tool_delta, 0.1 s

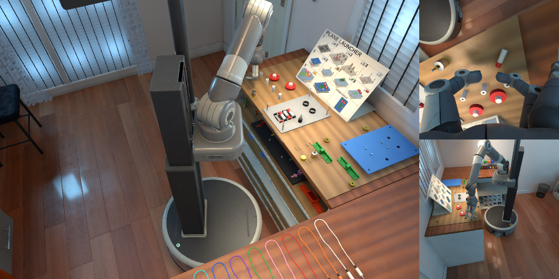R 195 1093 1415, 0 100 1, 7 -1 100, 27, tips 0 -27 158, 30 125 157, 0 24 160, -30 124 157. Base. Camera 1955, -4 76 65, 100 5 0

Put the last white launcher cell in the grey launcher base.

R517526513501500524499t500501500i500500500m500500500r500500500
